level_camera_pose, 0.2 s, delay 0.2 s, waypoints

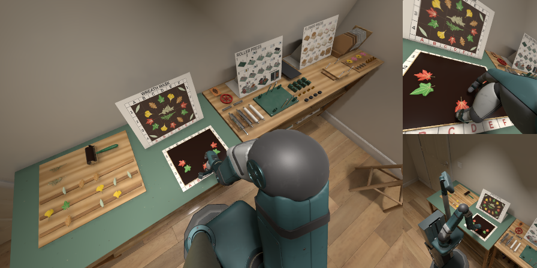R 26 744 249, -26 97 0, 0 0 100, 32, tips 15 15 125, 15 79 126, 7 44 74. Base. Head 58 60. Camera 788, 0 87 50, 100 0 0
R506686312474597500500500600032t500500500i500500500m500500500 B500500500 E500500

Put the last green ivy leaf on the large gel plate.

R500682335469595503507499600032t500499500 B501500501
